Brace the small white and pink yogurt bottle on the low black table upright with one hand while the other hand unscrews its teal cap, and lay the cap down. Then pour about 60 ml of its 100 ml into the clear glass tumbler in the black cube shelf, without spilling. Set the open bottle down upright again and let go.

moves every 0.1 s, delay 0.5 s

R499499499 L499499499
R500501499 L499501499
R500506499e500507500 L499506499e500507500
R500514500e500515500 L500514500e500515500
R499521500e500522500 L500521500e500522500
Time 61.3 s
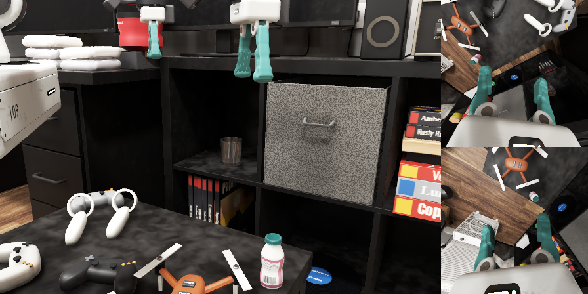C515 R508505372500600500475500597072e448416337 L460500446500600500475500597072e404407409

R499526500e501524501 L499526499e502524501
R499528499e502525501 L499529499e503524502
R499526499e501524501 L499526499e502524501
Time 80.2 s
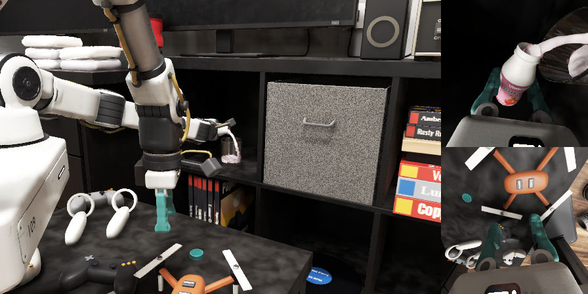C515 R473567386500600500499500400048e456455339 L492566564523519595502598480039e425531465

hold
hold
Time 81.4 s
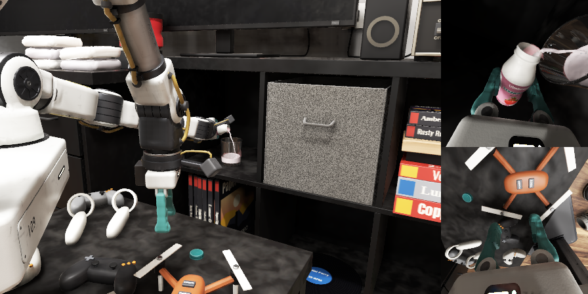C515 R473567386500600500499500400048e456455339 L492566564525522594514595474039e422531466

L490498495491501481500
L487498493491501481500
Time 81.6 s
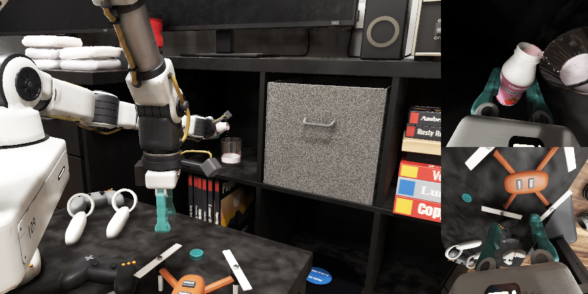C515 R473567386500600500499500400048e456455339 L492565564528525593526591468039e420532466

L485498491491500481500
L484498491491500481500
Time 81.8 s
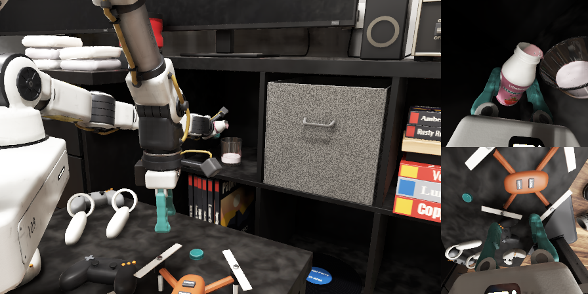C515 R473567386500600500499500400048e456455339 L491565564531526591538585463039e417533467

L485498492492500482500
L490497495495500488500
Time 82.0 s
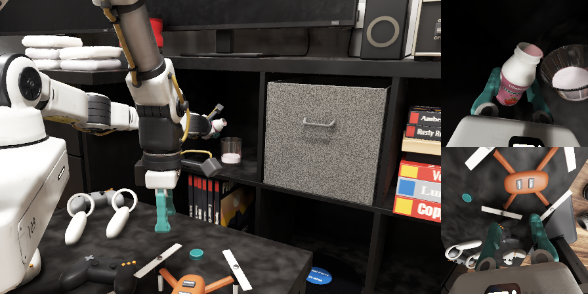C515 R473567386500600500499500400048e456455339 L490565564535528590548577458038e414534467

hold
L499499499499500499500
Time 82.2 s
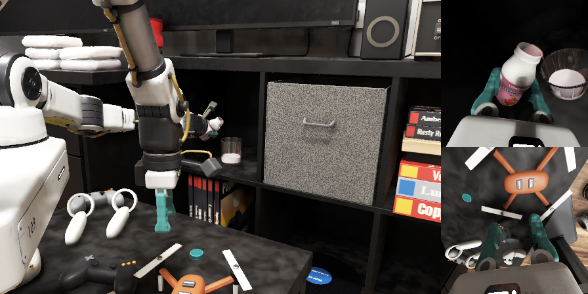C515 R473567386500600500499500400048e456455339 L488565563539529588557568453038e409536468

hold
hold
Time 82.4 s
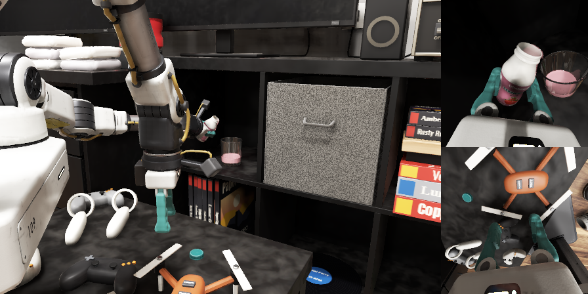C515 R473567386500600500499500400048e456455339 L485565561542529586565557449038e403538467

hold
hold
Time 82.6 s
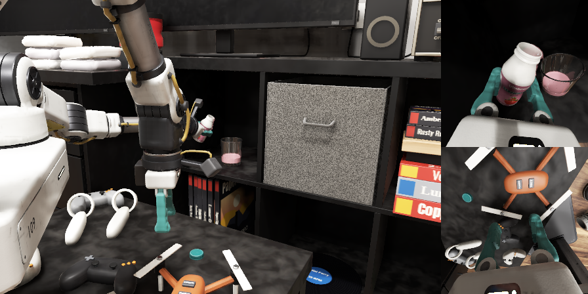C515 R473567386500600500499500400048e456455339 L483565560545528585570548447038e399540466

hold
hold
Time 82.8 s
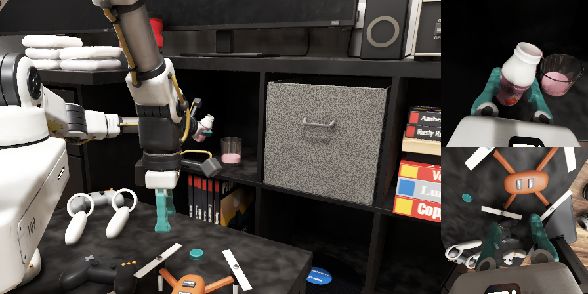C515 R473567386500600500499500400048e456455339 L483565560545528585570547447038e399540466

L499498493498501497500
L499498485495502494500
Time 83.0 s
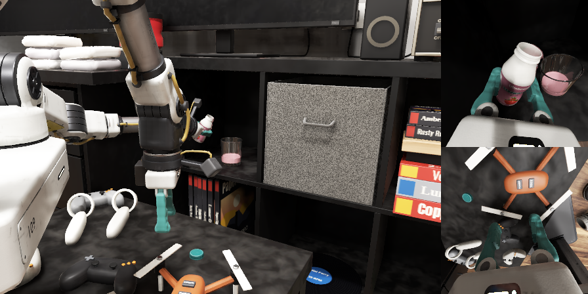C515 R473567386500600500499500400048e456455339 L482565560545529584570547447038e399540466

L498499474492504490500
L498499466489505488500
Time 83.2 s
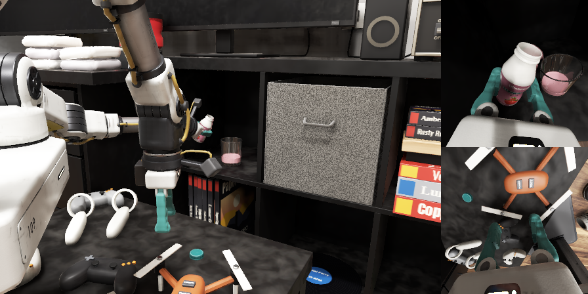C515 R473567386500600500499500400048e456455339 L482565560545529584570547447038e399540466

L501499460487507486500e473513488
L505499455487509487500
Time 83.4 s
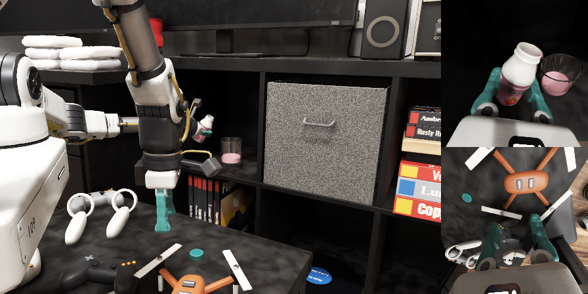C515 R473567386500600500499500400048e456455339 L482565560545529585570547447038e399540466

L512500450488512489500
L519499446489515492500
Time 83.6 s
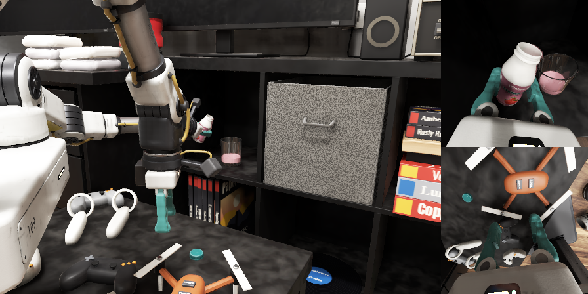C515 R473567386500600500499500400048e456455339 L482565558547529583571543445038e397541466

L526499444491518496500
L530499445493519498500
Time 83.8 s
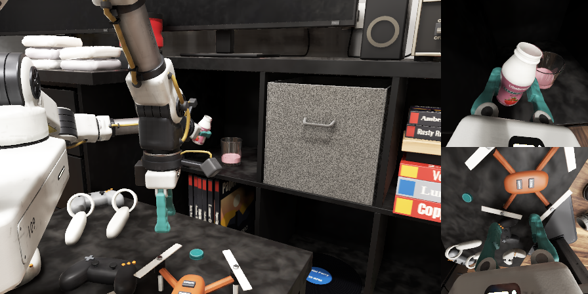C515 R473567386500600500499500400048e456455339 L482565552552531580573534440038e392543464

L532499446495520500500
L533498446495520500500
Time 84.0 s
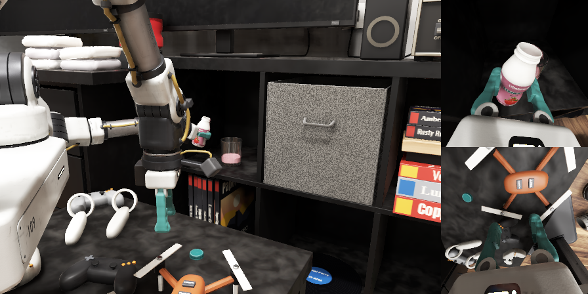C515 R473567386500600500499500400048e456455339 L483565543558533574572522434038e387546462

L533498445495520501500e508480513
L532499445495520501500
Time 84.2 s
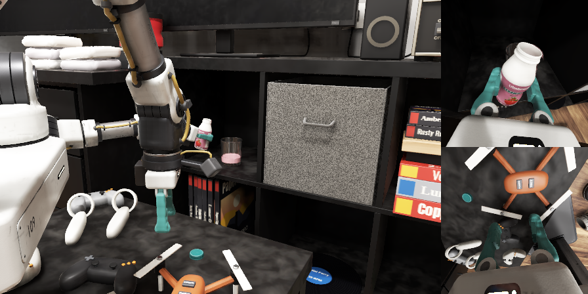C515 R473567386500600500499500400048e456455339 L486565533567534566567513427038e383546460

L531500444496521500500
L529501443496521500500
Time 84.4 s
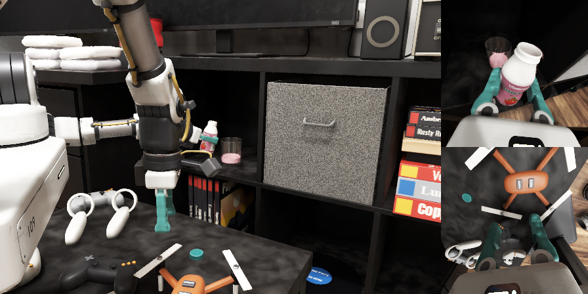C515 R473567386500600500499500400048e456455339 L491565523574536556558508419038e381544461

L526503443496521499500
L523504442497521499500
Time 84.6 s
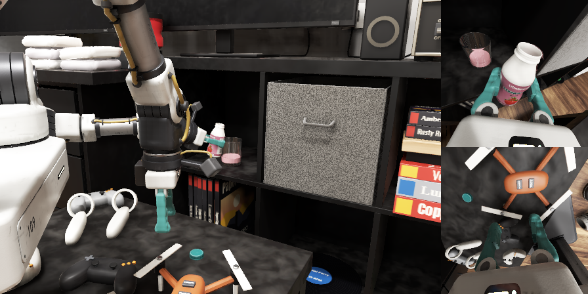C515 R473567386500600500499500400048e456455339 L498565513581537546547506412038e382541463

L520506442497521498500
L518506441497521498500
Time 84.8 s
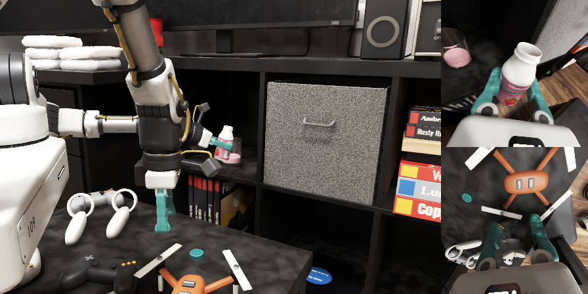C515 R473567386500600500499500400048e456455339 L504565503586539534536503407038e384538466

L515508442497521498500
L513509441497521497500
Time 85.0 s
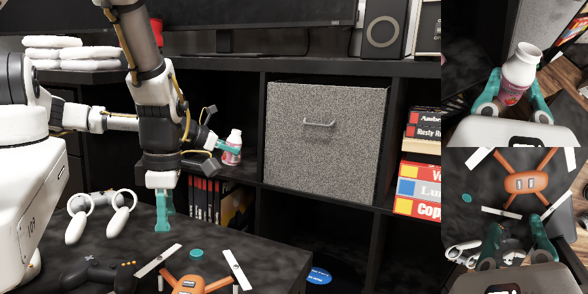C515 R473567386500600500499500400048e456455339 L509566493589540521523500403038e387533468

L510511443498521497500
L508512442498522496500
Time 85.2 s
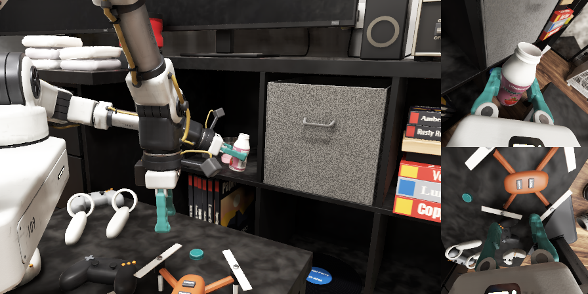C515 R473567386500600500499500400048e456455339 L514567482592539508510498400038e391528470

L505513443498522496500
L503513443498521496500
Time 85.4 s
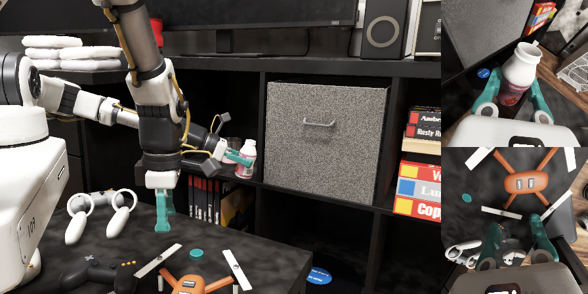C515 R473567386500600500499500400048e456455339 L518568471592538495496496400038e396523472

L502514444498520496500
L501515443498520495500
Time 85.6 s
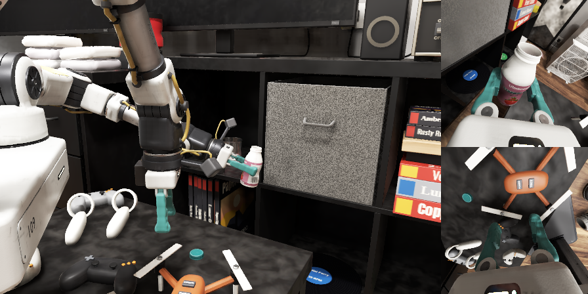C515 R473567386500600500499500400048e456455339 L520570460591536482483494402038e402518473

L501515444498521495500
L501516446498520495500
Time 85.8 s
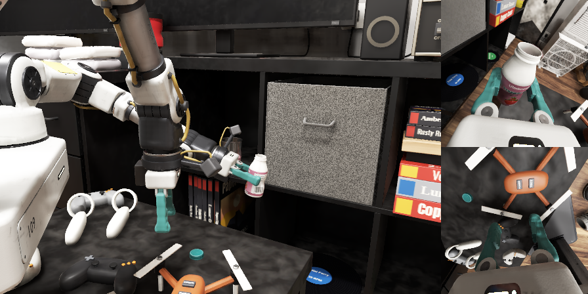C515 R473567386500600500499500400048e456455339 L522573449589534469469494405038e409515472

L502524451499519496500
L502533459499517497500
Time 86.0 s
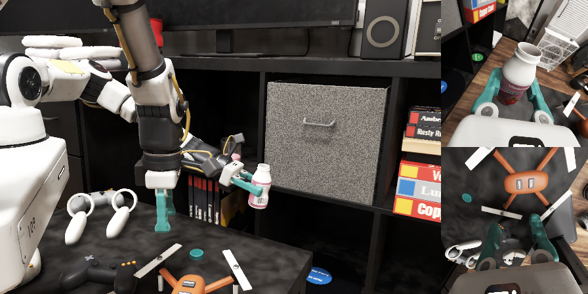C515 R473567386500600500499500400048e456455339 L523575439585531456456493410038e416515471

L502538473500512499500
L501536485500508500500
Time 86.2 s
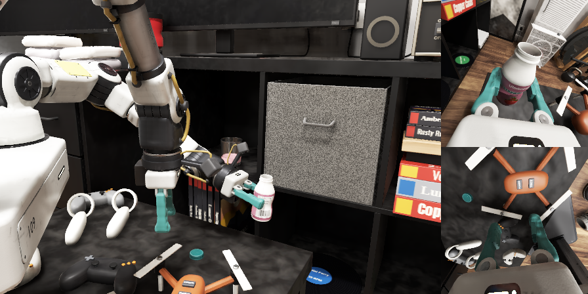C515 R473567386500600500499500400048e456455339 L524579428579528445445494417038e422516469

L500528494
L499518497
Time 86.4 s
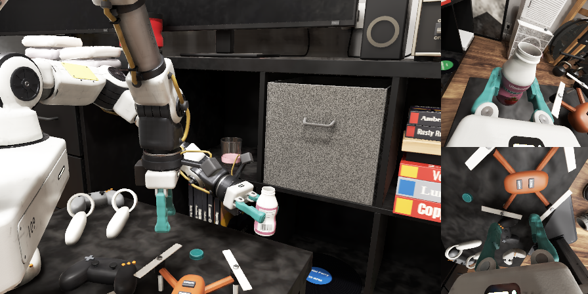C515 R473567386500600500499500400048e456455339 L524582418572524434434495425038e428518466

L499508499
hold
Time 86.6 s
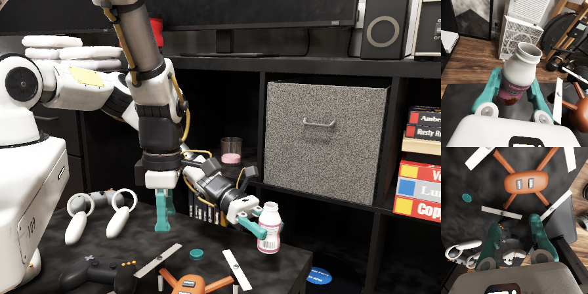C515 R473567386500600500499500400048e456455339 L524588409564522426425496434038e435523461

hold
L500499500500500500500
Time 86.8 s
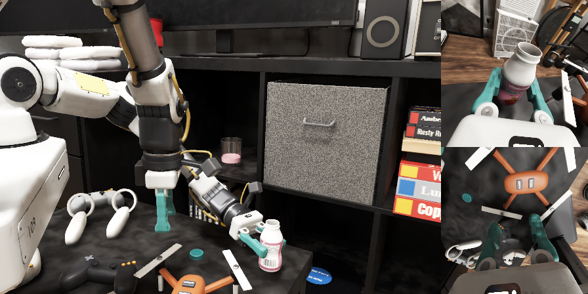C515 R473567386500600500499500400048e456455339 L525595406559522422421496439038e440528457

hold
hold
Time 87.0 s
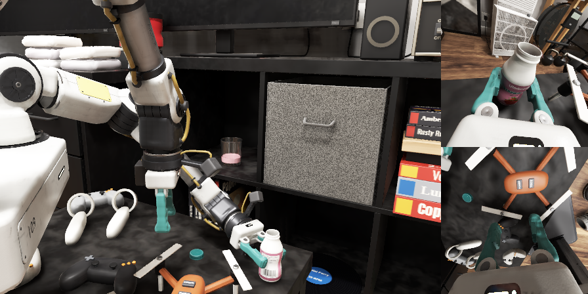C515 R473567386500600500499500400048e456455339 L525599405558522421420495440038e441531455

hold
hold
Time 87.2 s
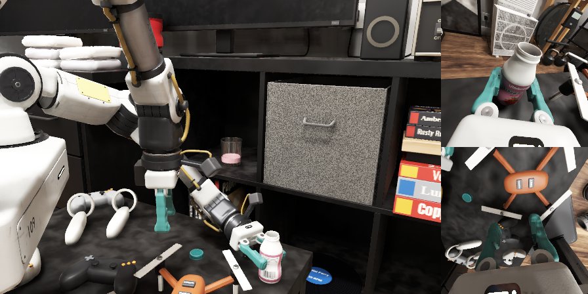C515 R473567386500600500499500400048e456455339 L525600405558521422420496440038e441532454

hold
hold
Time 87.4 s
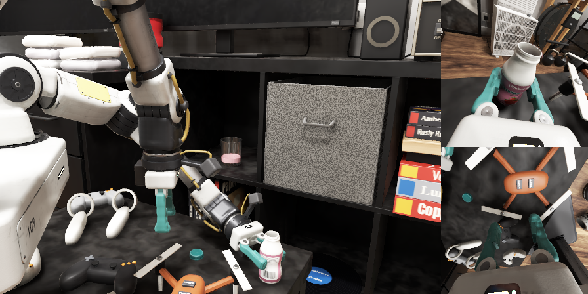C515 R473567386500600500499500400048e456455339 L525600405558521422420496440038e441532454

hold
L500499499500500500525
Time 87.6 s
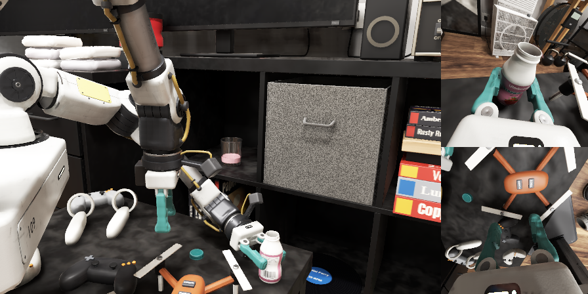C515 R473567386500600500499500400048e456455339 L525600405558521421420495440038e441532454

hold
hold
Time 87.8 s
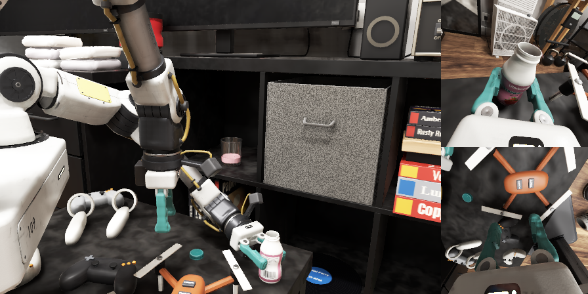C515 R473567386500600500499500400048e456455339 L525600405558521421420496440038e441532454

L499499500
hold
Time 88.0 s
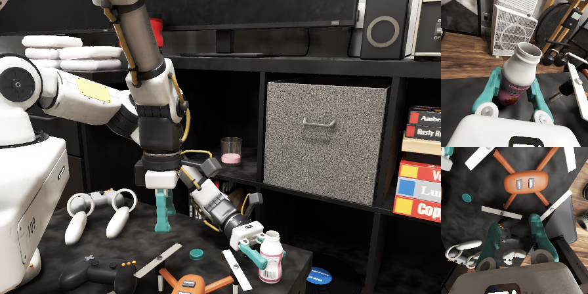C515 R473567386500600500499500400048e456455339 L525600405558521421420496440038e441532454

L497497503
L493494508501500500500
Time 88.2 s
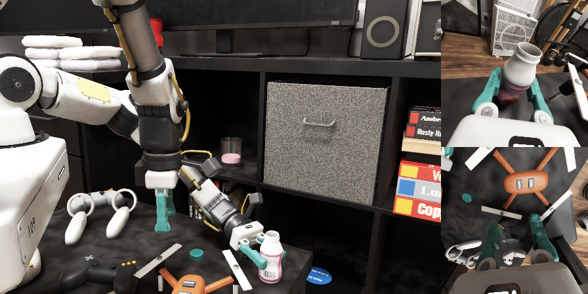C515 R473567386500600500499500400048e456455339 L525600405558521422420495440038e441532454

L488488516
L484481523501499500500
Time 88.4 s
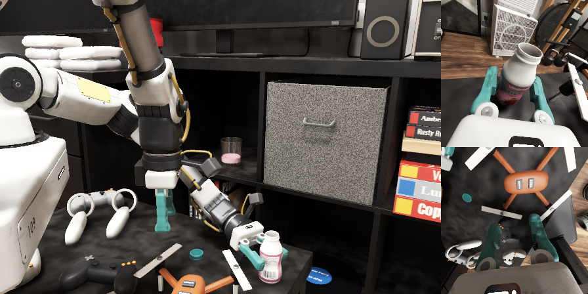C515 R473567386500600500499500400048e456455339 L525600405558521421420495440063e441532454

L484472526501497500500
L487465526502495500500
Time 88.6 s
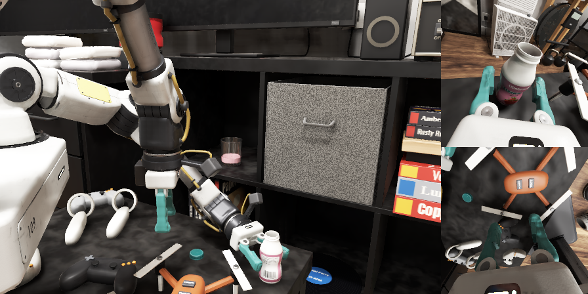C515 R473567386500600500499500400048e456455339 L525600405558521421420495440064e441532454

L491462523504493500500
L494462520504493500500
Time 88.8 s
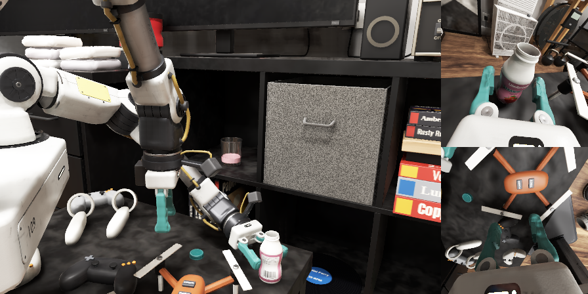C515 R473567386500600500499500400048e456455339 L524599407558521422420496440064e440531456

L497468515504494500500
L499476511502495500500
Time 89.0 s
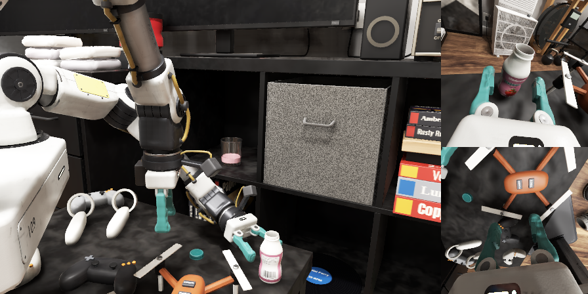C515 R473567386500600500499500400048e456455339 L521596411559522422421496439064e437527459

L499486506501497500500
L499493502
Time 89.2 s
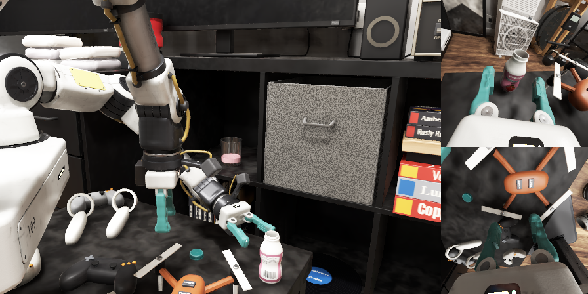C515 R473567386500600500499500400048e456455339 L518590416561523424423497436064e432521464

hold
hold
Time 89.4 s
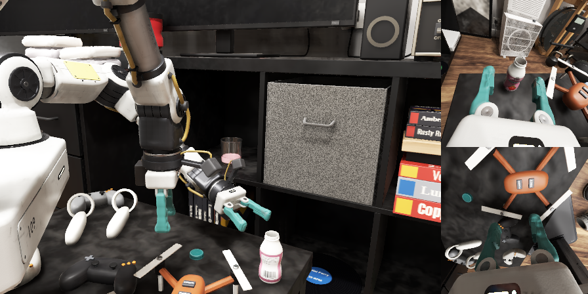C515 R473567386500600500499500400048e456455339 L517583420565526428426498432064e428515467

hold
hold
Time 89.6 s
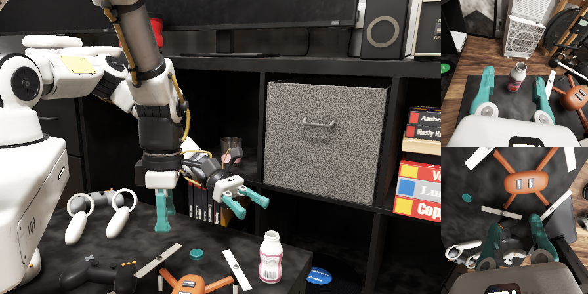C515 R473567386500600500499500400048e456455339 L517578422567527431429500430064e425510468

hold
hold
